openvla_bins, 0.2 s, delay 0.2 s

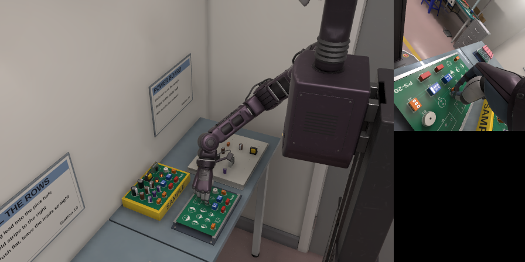R 35 237 1294, 2 81 59, -21 58 -79, 3, tips 13 28 104, 14 49 105, 5 38 52, -8 35 47, -18 35 42. Base. Camera 1792, -3 -81 -59

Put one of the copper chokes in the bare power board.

127 129 127 128 128 128 0 128 128 128 128 128 128 128 128 128 128 128 128 128 128 128 128 128 128
